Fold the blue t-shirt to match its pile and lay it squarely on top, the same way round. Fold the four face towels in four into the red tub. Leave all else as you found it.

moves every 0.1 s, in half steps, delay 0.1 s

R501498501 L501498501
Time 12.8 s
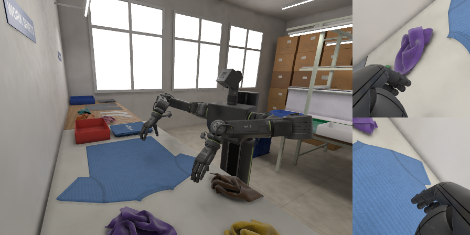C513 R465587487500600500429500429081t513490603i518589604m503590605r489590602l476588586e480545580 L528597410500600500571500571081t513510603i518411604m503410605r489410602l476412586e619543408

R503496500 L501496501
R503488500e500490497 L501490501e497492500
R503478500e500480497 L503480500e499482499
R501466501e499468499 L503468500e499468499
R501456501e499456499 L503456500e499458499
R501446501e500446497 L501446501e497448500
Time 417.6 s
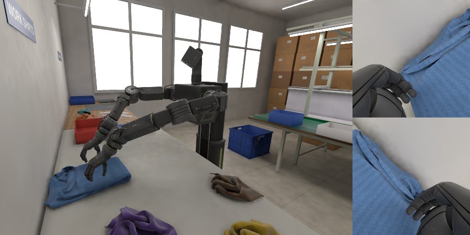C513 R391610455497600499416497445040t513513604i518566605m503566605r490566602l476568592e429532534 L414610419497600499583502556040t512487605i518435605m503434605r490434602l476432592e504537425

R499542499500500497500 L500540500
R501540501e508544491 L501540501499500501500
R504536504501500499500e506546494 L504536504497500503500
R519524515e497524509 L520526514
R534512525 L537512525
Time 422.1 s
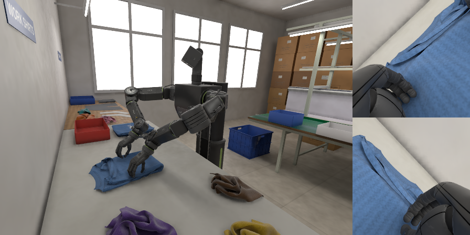C513 R427612471487599491421484440017t513526604i517555605m503558605r490555602l477556592e424533549 L453619445497600498583504555041t512487604i518435605m503434605r490434602l476432592e521538412

R490502449488492516500t499497501i500499500m500496500
R492506465490492513500t500503500i500498500m500499500
R492514479493496510500t501509498i500495499m500498499
R496524490494498506500t500499500i500501500m501500500
R498538496496500504500t500504499i500497499m500497500 L500498503
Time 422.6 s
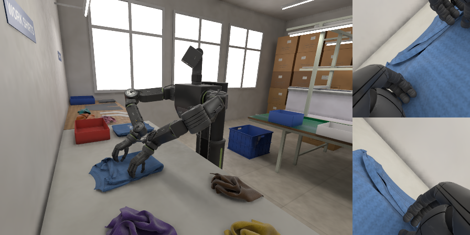C513 R425614465482597485425476438008t514532603i517551604m503555604r490554602l477555592e426537545 L453620445496600498583504555041t513487604i518435605m503434605r490434602l476432592e521538412

R499536499499500504500t499500500i500499500m500498500 Lt500500501
R497526497501500501500t500498500i500501500m500499500r500501500l500501500
R494510497503500497500t500490501i500507501m500505500r500505500l500505500e503496489
R493502496506500494500t500488502i500509501m500506501r500506500l500506500e501488490 Lm500500499
R493498496506502494500t500489502
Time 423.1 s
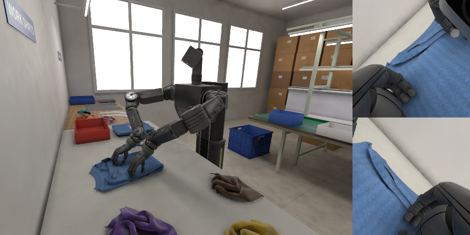C513 R424619464482597486425477438022t513524604i517557605m503558605r490558602l477560592e426540544 L453619445497600498583504555040t513487605i518435605m503434605r490434602l476432592e521538412

R493496493506502494500t499488501i500506500m500505500r500505500l500505500
R494498494506500494500t499490500m500504500 Lm500500501
R493498493507500493500t499488500i500506500m500506500r500506500l500506500 Lm500500501
R493500496t500492500i500503500m500503500r500503500l500503500 Lt501500499
R494498494504500493500t500489499i500506500m500506500r500506500l500506500
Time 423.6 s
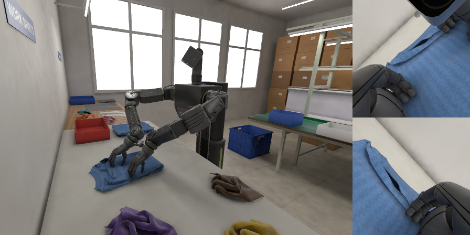C513 R423619462487599490424483437040t512511605i517564605m503564605r490565602l476566592e427538542 L453619445497600498583504555040t513487605i518435605m503434605r490434602l476432592e521538412

R493498496
R493498496503500494500t500489499i500507500m500507500r500507500l501504500
R493498496503500497500m500505500l501505499
R493498496504500496500t500491500i500506500m500506500r500506500l501504500
R494498494t500492500i500506500m500506500r500506500l500504499
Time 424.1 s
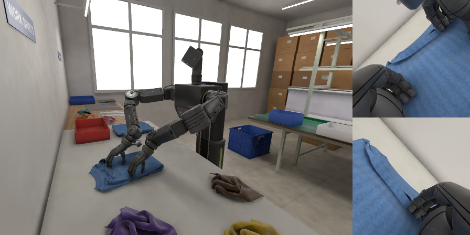C513 R421619461490599492423487437058t513501604i517572605m503572605r490572602l477574592e427537541 L453619445497600498583504555040t513487604i518435605m503434605r490434602l476432592e521538412

R494500494503500497500t500492500i500506500m500506500r500506500l500503499 Lt500501500
R494500494503500497500t500493499i500506500m500506500r500506500l500506498
R494500494504500496500t500494499i500505500m500505500r500505500l500506498
R494500494t500494499i500506500m500506500r500506500l499507497 Lt499500501
R493500496503500497500
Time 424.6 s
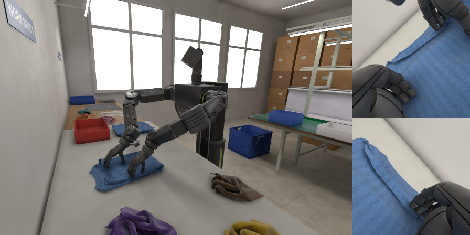C513 R420619460493600495423491437079t513491603i518582605m503581605r489582602l477581589e427537540 L453619445497600498583504555040t513487604i518435605m503434605r490434602l476432592e521538412

R493500496503500497500t500495499i500505500m500505500r500505500l500504498
R493500496504500496500i500504500m500504500r500504500l500505498
R494500494t500497499i500504499m500506500r500505500l500506497
R494500494501500496500t501497499i500503499m500505500r500505500
R496500496501500496500t501500500
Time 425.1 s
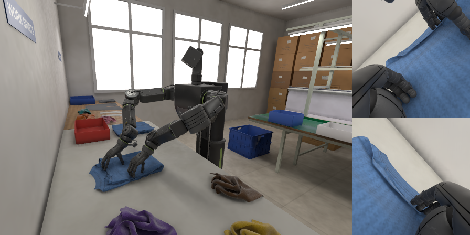C513 R418619459495600497423494437081t513486602i518586605m503588605r489588602l477587586e428536539 L453619445497600498583504555040t512487605i518435605m503434605r490434602l476432592e521538412

Rt500502501l500501499
R497498500506500494500t499504501 Lt500500499
R496492499510500490500e505482483
R489488495514500486500t500502501
R483486486515500484500
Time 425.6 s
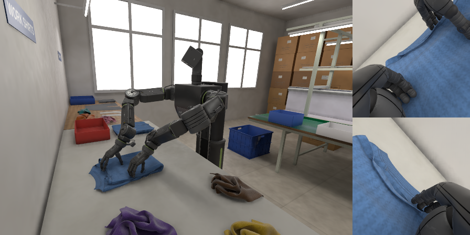C513 R417619458501600502423502436081t512489603i518589604m503590605r489590602l477585587e428534537 L453619445497600498583504555040t512487604i518435605m503434605r490434602l476432592e521538412

R478486482512500484500
R477488478508500489500
R478480482
R486462489
R493450504497502503500t500504501i500496501m500495500r500495500l499500500e495468509
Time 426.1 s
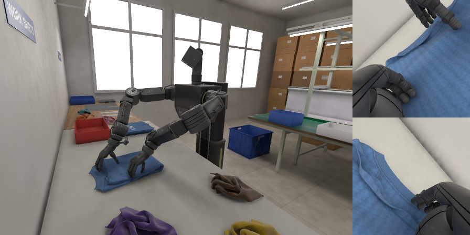C513 R413614454508599508423511437081t513490603i518589604m503589605r489590602l477585587e430533533 L453619445497600499583504555040t512487604i518435605m503434605r490434602l476432592e521538412

R502450524494504506500t500505502i500497501m500499500e489460523
R505456541493508507500t500506501i500499500m500498500r500498500l499497501
R507462551495508509500t500506501i500498500m500495500r500496500l500497501
R507464554496510507500t500508500i500493499m500489500r500491500l500495502
R508466552496508507500t500508500i500492499m500489500r500490500l500497501
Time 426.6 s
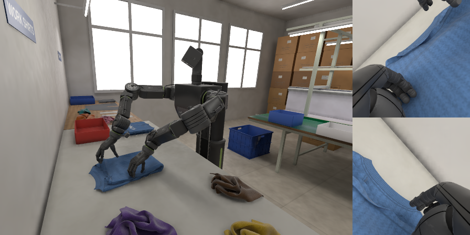C513 R413606462503600503420505441067t513500606i517578607m503580605r489580602l477577591e427525541 L453619445497600499583504555040t512487604i518435605m503434605r490434602l476432592e521538412

R508466552496510507500t500507499m500488500r500489500l499495501
R508466552494508506500t500506499i500494499m500495500r500496500l499497500
R507472545496508504500t500502500m500495500r500495500
R505482530i500499500m500499500
Rt500505500i500498500m500497500
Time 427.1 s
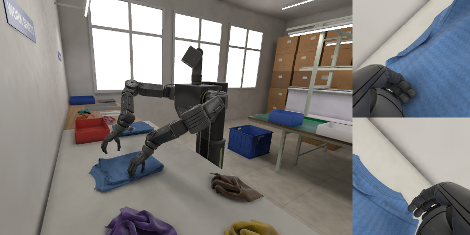C513 R414600471500600500417500445054t513505605i517572605m503571605r489572602l477570593e425520550 L453619445497600498583504555040t512487604i518435605m503434605r490434602l476432592e521538412

Rt499500500i500499500m500499500
Ri500499500
Rt500506500i500495500m500498500
R499500499t500501500i500498500m500499500r500498500 L501496501
R484512490501500499500t500502500m500499500l500501499 L500484500
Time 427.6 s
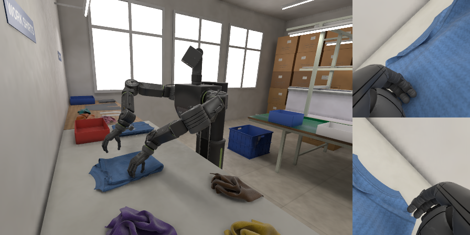C513 R414600471500600500416500445046t513510605i517568605m503569605r489571602l477570593e425520550 L453619445497600498583504555040t512487604i518435605m503434605r490434602l476432592e521538412

R467526479504500496500t500501500i500498500m500498500r500497500l500499499 L497470497501500499500
R456536474504500493500t500509499i500494500m500496500l500499499e506526462 L494462494503500497500
R453538471504500493500t500503500i500497500r500497500l499502498 L491462495
R458538474504500493500t500502500i500498500l499501498 L489470492501500496500
R464536480504500493500i500501500l499500499 L484478490501500496500
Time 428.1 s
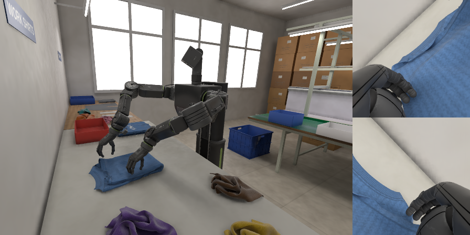C513 R406608465505600504417506445039t513513605i517565605m503566605r490567602l477568592e426525544 L451613444499600500583501555040t512487604i518435605m503434605r490434602l476432592e522534411

R473536485503500494500l499501499 L477486484503500494500e490482504
R479536488503500497500l500500499 L470494477505500491500e489486506
R483536492503500497500 L461498468507500490500e482490510
R487534493l500499500 L454502461507500490500e480494512
R490532496 L454504461505500491500e475494515
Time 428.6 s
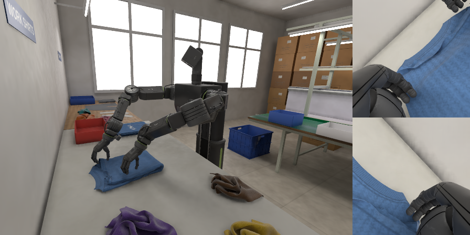C513 R401615463508599506417510445040t513513605i517565605m503566605r490567602l477568591e427531539 L444612438505600504583494555040t512487604i518435605m503434605r490434602l476432592e519532413

R493530496501500499500 L455506463505500491500
R496530499 L461514471507500490500
R500524500 L466520475508500489500
R501518501 L464520477
L460516473504500496500
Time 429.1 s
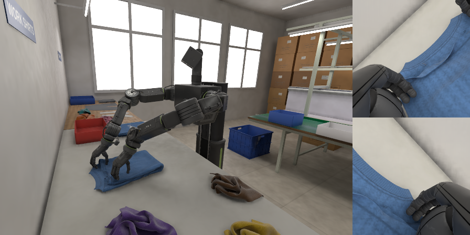C513 R400621463509599507417511445040t513513605i517565605m503566605r490566602l477567592e428536537 L437615433512599508582485555040t512487604i518435605m503434605r490434602l476432592e514533416

L455510468
Rt500500499 L454508467
L457510470496500504500
L463512475493500510500
L476510485493500510500
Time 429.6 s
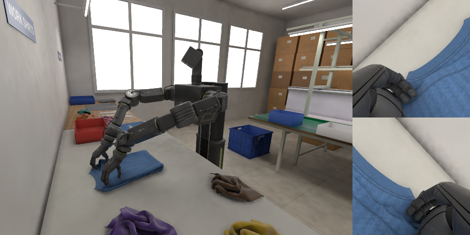C513 R400621463509599507417511445040t513513604i517565605m503565605r490566602l477567592e428536537 L427618426510599508583487555040t512487604i518435605m503434605r490434602l476432592e509537420

hold
hold
hold
hold
Rt499501501
hold
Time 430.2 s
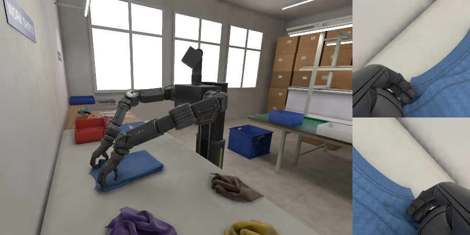C513 R400621463509599507417511445040t513513605i517565605m503565605r490566602l477567592e428536537 L426619425508599506583490555040t512487604i518435605m503434605r490434602l476432592e509538421

hold
hold
hold
hold
hold
Rt500500499
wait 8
Rt500501501
hold
hold
hold
hold
hold
hold
Rt500500499
L501502501
R503502503499500501500 L501506501499500501500
L501510501497500503500e493504507
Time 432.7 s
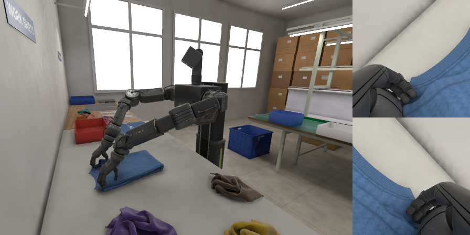C513 R400621463509599506417511445040t513513604i517565605m503565605r490566602l477567592e428536537 L426619425508599506583490555040t512487604i518435605m503434605r490434602l476432592e508539421

R503504503t499501500 L500512500
R501504501499500501500e501512501 L500512500497500503500
Re500520506 L500512500499500504500
R501504501499500501500 L500510500t500500501
hold
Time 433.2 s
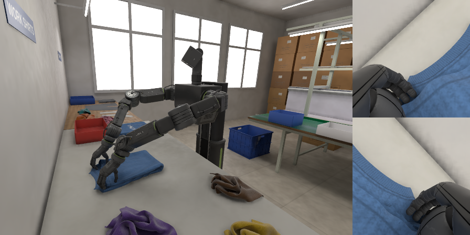C513 R400622463508600506417510445040t512513604i517565605m503565605r490566602l477567592e428538538 L425621425506600505583492555041t512488604i518435605m503434605r490434602l476432592e508540422

L503504500499500501500t501499501
L503504500
hold
Rt500501501i501501500m500501500
hold
Lt501498500
hold
Rt500503500i500498500m500498500r500497500l500498500 Lt501496500i500502500m500502500r500503500l501502500
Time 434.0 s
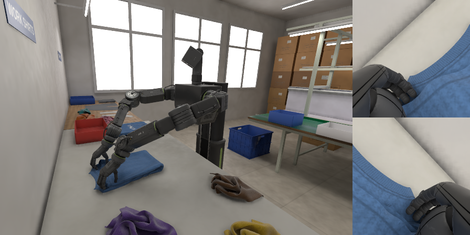C513 R400622463508600506417510445040t513513605i518566605m503566605r490566602l477567592e428538538 L425621425506600505583493555040t512487605i518435605m503435605r490434602l477433592e508540422

R503504503t500508499i499496500r500494500l500495500 L503504503t501492499i500504500r500507500l501507500
R504504504t501516497i499492499m500496499l500495500 L506504503t501484497i500508499m500505499
R506504506t502523494i499489498m500494499r500495500l500496500 L506504503t502477495i500512498m500506499r500505500l500505500
R506504503t502522494i500490498m500494499r500496500l500496500 L506504503t502478495i500511498m500507499r500504500l500504500
R506504503i500492498m500494499r500496500l500496500 L506504503t502483495i499509498m500506499r500504500l500504500
R507502504t501510497i500494499m500494499r500495500l500495500 L507502504t501489496i499507498m500506499r500506500l500506500
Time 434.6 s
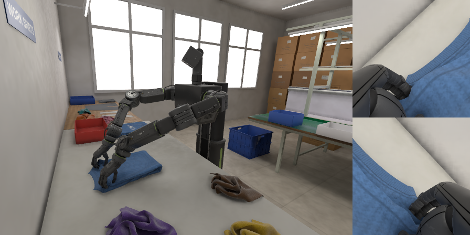C513 R401622463508600506417510445013t514532601i517555604m503560604r490559602l477561592e428538539 L426621426505600504583493555013t514469602i518446604m503442604r490442602l477440592e508540421

Rt500508498i500494499m500494499r500495500l500496500 L507502504t501491497i500507498m500505499r500506500l500505500
R509500505l500496500 L507502504
Rt500508497i500494499m500495499r500496500l500496500 L507502504t500492498i500508499m500504500r500504500l500503500
R507502504r500496499 L509502505t500491497
R507502504t501508497m500496499 L509502505t500491497i499509498m500504499r500504500l500502500
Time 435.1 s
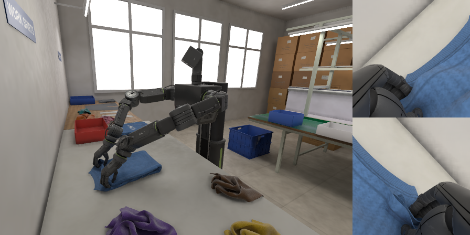C513 R402622464508600506417509445006t514535601i517552604m503555604r489554603l476554592e427538540 L427621426505600504583493555007t514466601i518447604m503447604r489447603l477447592e509539421

R509502505t501509497i500493498m500496499r500497499l501498500 L510502507t500489496i500510497m500505499r500505499l500503500
R509500505m500496499r500497500 L509502505
R509502505 L509502505i500510497
R509502505t500510496i500492498m500495499r500497500l500498500 L509504505m501505499l500502500
L509504505t500488496i499510497r500503500
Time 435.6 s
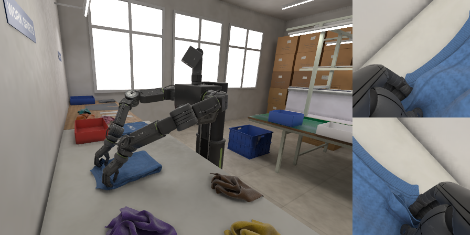C513 R403622465508600505417509445005t514536601i518552604m503554604r489552603l477552592e427537540 L428621427505600504583493555005t514466602i518448605m503449604r489450602l477450592e510539420

Rr500497499 Li499511497
R506502503i499491498r500497499l500499500 Lm500505498r500503500l500501500
Rt500511496m501495499 Lt500487495i499512496r500504499l500501500
Rr500497500l500499500 Lm500506498l500502500
Rt501512496i500491497r501496500l500499500 Lt501486494
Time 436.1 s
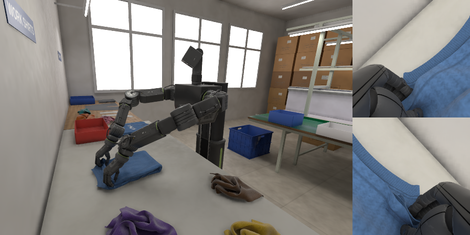C513 R404622465508600505417509445004t514535602i517551605m503552605r489551603l477550592e427537541 L429621427505600504583494555005t514466602i517448605m503449605r489452603l477452592e510539420

R501500501t501513495m500494498l500498500 L504502501i500512496
R503490503499500501500i500490497 L504492501499500501500
R504476501497500506500r500496499 L506478503
R506466503496500507500 L506468503497500503500i500512496
R507458504496500507500t501514494i499489496m500494498l500499500 L506460506496500504500m500505498r501502500e507472493
R509456505494500506500 L507458507496500507500i499512496m500505498l500501500
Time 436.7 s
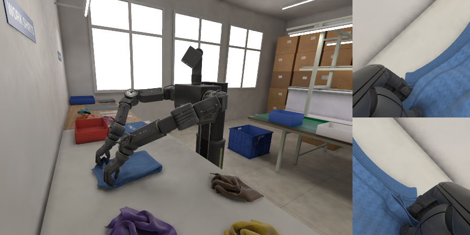C513 R404618465505600504417506445004t514535602i518551605m503551605r489548603l477548592e426535543 L429618427504600503583495555004t514466602i518449605m503451605r489454602l477453592e512536418

R509454505496500507500r500497499 L509456505496500507500t500485494
R510458507496500507500t501515494 L511458505496500507500r500502499
R510456507496500507500 L510456507m500505498
R513458507496500507500e497472514 L513458507496500504500i500513495
R514456508495500509500l500499500 L514456508496500507500r500502500
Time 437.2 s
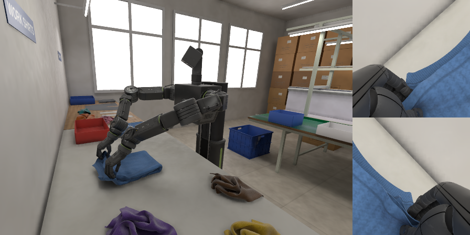C513 R405610466500600501417501445003t514535603i517551605m503550605r489547603l477547592e425529547 L431610428500600500584500555003t514466603i517449606m503451605r489455602l477454592e514531416

R516456510495500509500m501494498 L516456510496500507500e515478490
R516458510496500507500i500488496 L516458510496500507500e514476491
R513470510496500504500 L511468508
Rr501497499
Rt501516493 Lm501505498
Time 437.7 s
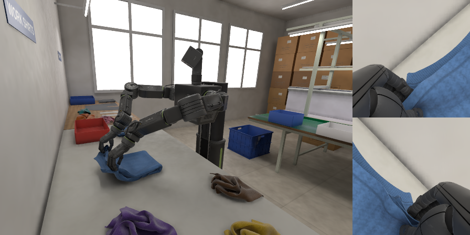C513 R408602467495600497417494445003t515535603i518551605m504550606r489547603l477546592e424525550 L433602430495600498583505555003t514466603i518449606m503451605r489455603l477454592e517527414

hold
Lt501485493
hold
hold
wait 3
R506478503499500504500 L507478504497498503500
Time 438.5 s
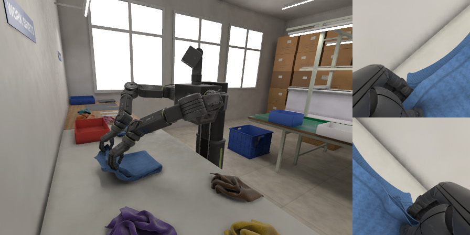C513 R408602468495600497417494445003t515535603i518551606m504550606r489547603l477546592e424525550 L433602430495600498583505555003t514466603i518449606m504451605r489455603l477454592e517527414

R510458507496500507500 L510458507495498509500
R511440508493500510500 L511440508492498511500
R511434508492500511500 L511434508492500511500
R509432505492500511500 L510432507492500511500e517466494
R506430503493500513500 L507432504492500511500e515466495
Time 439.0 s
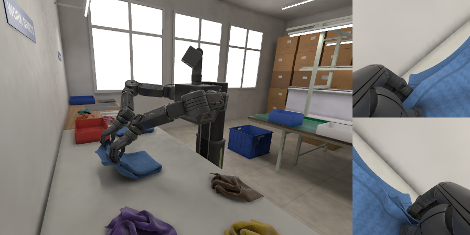C513 R409590469488599492417486445003t515535603i518551606m504550606r489546603l477546592e424520554 L434590431488599492582514555003t514466603i518449606m504451605r489455603l477454592e521523412

R504430501492500514500 L504430501492500511500e514468497
R501428499492498514500 L501428499490500513500e513470498
R497426497490498513500 L497426497492500514500e511470500
R491424495490500513500 L493426496492500514500
R487428493490500513500e507466507 L490428493492498514500
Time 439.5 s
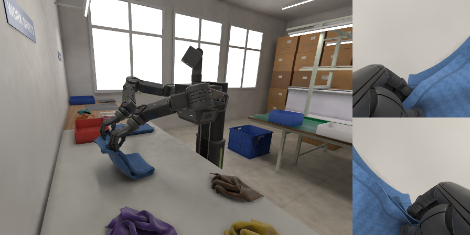C513 R409577468480597487419476446003t515535603i518551606m504550606r490546603l477546592e425514557 L434577430480597487581524554003t514466602i518449606m504451605r489455603l477454592e524516412

R487432490492500514500 L487430490490498513500
R486434489492500514500l500499500 L486434489492500511500
R486438489492500511500 L484438490492500511500
R483442489492500511500m500493497 L481442488492500511500
R479446488493500510500 L480446486492500511500e500480506
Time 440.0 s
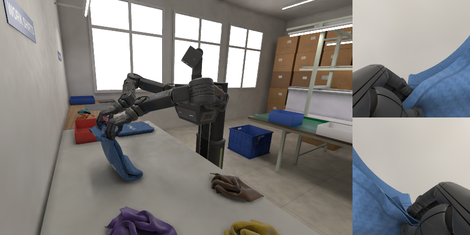C513 R405564465471594481422466448003t515535603i518551606m504550606r490546603l477545592e426508559 L430564428472594481578534553003t514465602i518449606m504451605r489455603l477454592e526511412

R476448485493500510500 L477450484493500510500
R476454485493500510500i499487495 L477454484493500510500
R484468488 L483466489
R491482495
hold
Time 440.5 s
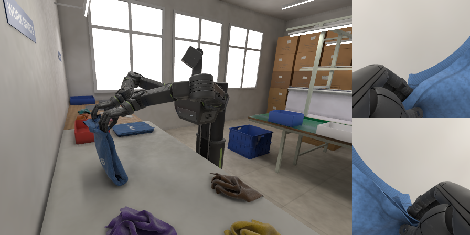C513 R400556462466592478424460449003t515535603i518551606m504550606r490546603l477545592e427507558 L426556425466592478576540551003t514465602i518449606m504451605r489455603l477454592e525509413

R501496501
R501496501499500501500
hold
hold
hold
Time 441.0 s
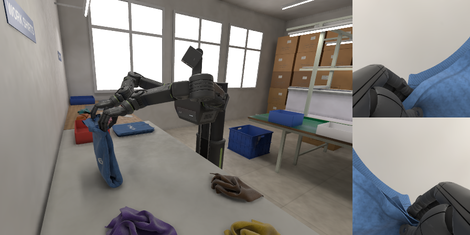C513 R400555462466591477424459449003t515535603i518551606m504550606r490546603l477545592e426507558 L425555425466591478576541551003t514465602i518449606m504451605r489455603l477454592e525509413

hold
hold
R503496503e501492496 L501494501
R503484503e501482496 L501484501e496486502
R503468503e501466496 L501468501e496470502
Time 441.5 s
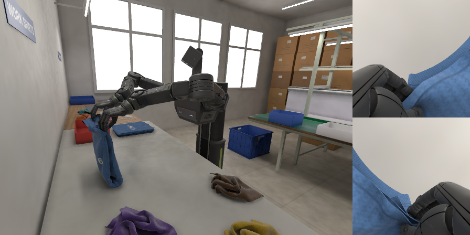C513 R400555462466591477424459449003t515535603i518551606m504550606r490546603l477545592e427506558 L425555425466591478576541551003t514465602i518449606m504451605r489455603l477454592e525508413

R503450503e500454497 L504450501e499454501
R503434503e501444499 L504434501e499444501
R501432501e501442499 L504432501e499442501
R503434500e501442499 L501434501e499444501
R503442500e500446497 L501440501e496446502
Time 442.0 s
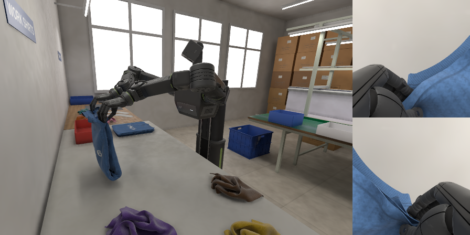C513 R400542462466591477424459449003t515535603i518551606m504550606r490546603l477545592e427495559 L426542425466591478576541551003t514465602i518449606m504451605r489455603l477454592e525497413

R503444500e500446497 L501442501e496446502
R501444501e500448497 L501444501e497446500
R503444503e500448497 L503444503e497448500
R503444503e500448497 L503446503e497448500
R503452503e498450496 L504452501e494452500
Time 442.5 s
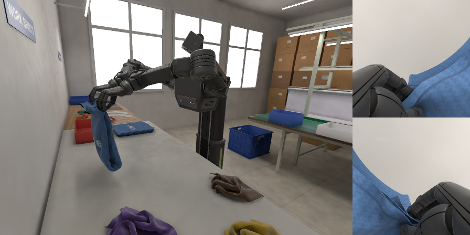C513 R400532462466591477424459449003t515535603i518551606m504550606r490546602l477545592e427483559 L425532425466591478576541551003t514465602i518449606m504451605r489455603l477454592e525486413

R501466501e497462494 L503466500e494462500
hold
R501494501 L501494501
hold
hold
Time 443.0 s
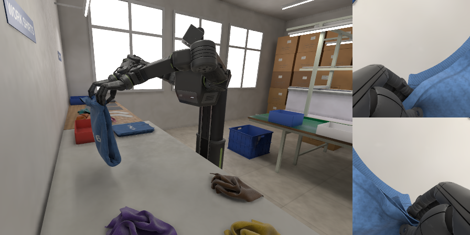C513 R400528462466591477424459449003t515535603i518551606m504550606r490546602l477545592e427479558 L425528425466591478576541551003t514465602i518449606m504451605r489455603l477454592e525481413

hold
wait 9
B500499500
B498494500
B494487499
B491479498
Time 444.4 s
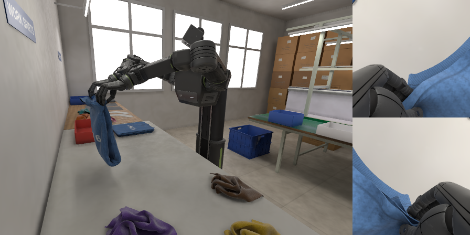C513 R400528463466591478424459449003t515535603i518551606m504550606r490546602l477545592e426479561 L425528425466591478576540551003t514465602i518449606m504451605r489455603l477454592e524481415

B488472498
B485466498
B482459497
B480453497
B478448497
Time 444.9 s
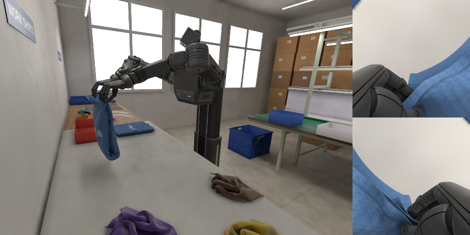C513 R396528483465591478424459450003t515535603i518551606m504550606r490546602l477545592e423478582 L421528445466591478576541551003t514465602i518449606m504451605r489455603l477454592e520481436

B476444496
B474440495
B473436495
B472434496
B471432496
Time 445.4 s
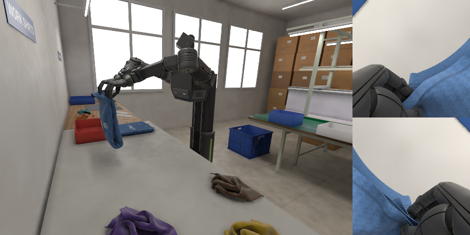C513 R389528518465591478423459451003t515535603i518551606m504550606r490546602l477545592e417478618 L413528480466591479577541549003t514465602i518449606m504451605r489455603l477454592e512481470

B470431495
B470431495
B471432495
B472434495
B473436495
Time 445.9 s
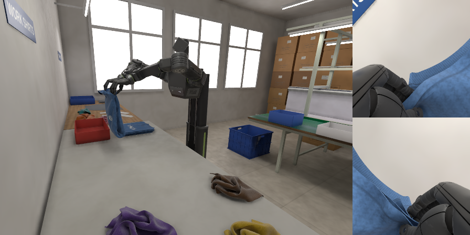C513 R381528559465591479422459452003t515535603i518551606m504550606r490546602l477545592e411479658 L405528521465591479578541548003t514465602i518449606m504451605r489456603l477454592e503481508

B474439496
B475443497
B477448497
B480453497
B483459497
